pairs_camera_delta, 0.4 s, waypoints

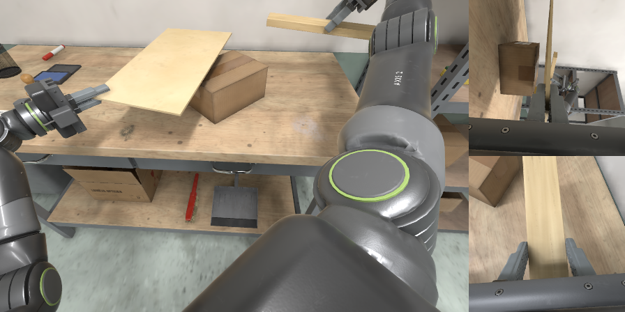R 287 -399 636, -49 36 79, 29 -79 54, 50. L -299 -147 490, 71 -53 47, 0 -66 -75, 4. Camera 1310, 0 -67 -75

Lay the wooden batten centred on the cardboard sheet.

R: position x=+0 y=+0 z=-1 rotation rx=+0.1 ry=+0.0 rz=+0.0 grip=-9 | L: position x=+85 y=-25 z=+27 rotation rx=+0.2 ry=+6.7 rz=+7.5 grip=-4
